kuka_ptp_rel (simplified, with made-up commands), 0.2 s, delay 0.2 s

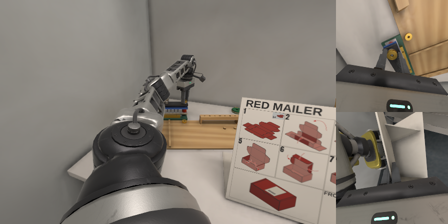R joints 130 50 -117 126 -31 74 -25, 241 -111 174, -46 35 -81, 87 0 -49, 3. L joints 78 75 -49 41 -115 106 -94, 346 696 116, 0 0 -100, -81 -58 0, 26. Torso joints 324. Base. Head 74 29. Camera 66 87 404, 25 84 -48, 96 -28 0

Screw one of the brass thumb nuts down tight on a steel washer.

R: GRIP(0.0)
L: PTP_REL {A1 0.76, A2 -0.01, A3 -1.18, A4 -0.32, A5 0.44, A6 -0.18, A7 -23.32}
L: GRIP(20.9)
